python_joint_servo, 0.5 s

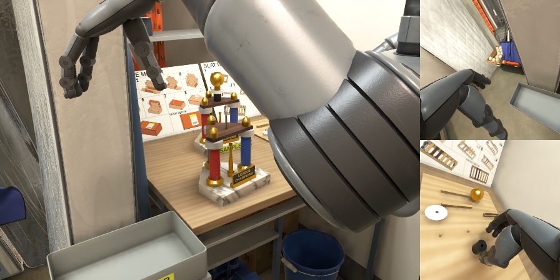R joints 95 94 -124 124 45 -68 121, 522 -415 75, 1 -3 -100, 56 -83 3, 44, tips 17 16 123, 26 77 124, 6 77 124, -13 40 66. L joints 100 147 -60 123 -83 100 -132, 291 441 408, 0 -1 -100, -64 -77 1, 96, tips 17 13 122, 29 -106 123, 6 -107 125, -18 -107 121. Torso joints 603. Base. Camera -162 645 509, 71 -59 -38, -65 -76 -3
right.servo_j([1.654, 1.640, -2.160, 2.171, 0.791, -1.180, 2.115])
right.gripper.move(0.044)
right.move_thumb(0.017, 0.016, 0.123)
right.move_index(0.026, 0.077, 0.124)
right.move_middle(0.006, 0.077, 0.124)
right.move_ring(-0.013, 0.040, 0.066)
left.servo_j([1.741, 2.558, -1.049, 2.154, -1.457, 1.754, -2.311])
left.gripper.move(0.096)
left.move_thumb(0.017, 0.013, 0.122)
left.move_index(0.029, -0.106, 0.123)
left.move_middle(0.006, -0.107, 0.125)
left.move_ring(-0.018, -0.107, 0.121)
torso.move(0.603)
base.move(0.000, 0.000, 0.000)

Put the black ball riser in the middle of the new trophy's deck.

right.servo_j([1.569, 1.577, -2.170, 2.121, 0.724, -1.131, 2.195])
right.gripper.move(0.045)
right.move_thumb(0.016, 0.015, 0.123)
right.move_index(0.027, 0.078, 0.124)
left.servo_j([1.742, 2.559, -1.049, 2.154, -1.457, 1.754, -2.312])
